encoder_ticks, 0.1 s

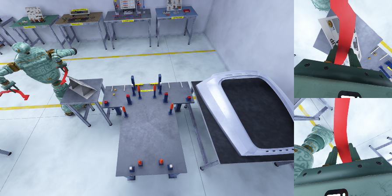R joints 110 57 -84 108 151 -132 62, 432 -284 449, 0 -1 -100, 64 -77 1, 36. L joints 102 57 -74 109 154 -139 -83, 429 284 450, 1 0 -100, 19 98 0, 36. Torso joints 370. Base. Camera 2102 474 1481, -51 32 -80, 57 82 -4
3297,2696,1089,3277,3769,545,2750,36,3212,2694,1202,3289,3802,461,1108,36,370,0,0,2048

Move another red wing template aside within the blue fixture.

3298,2697,1089,3278,3769,544,2751,0,3213,2694,1203,3289,3804,462,1108,26,370,-36,31,2043
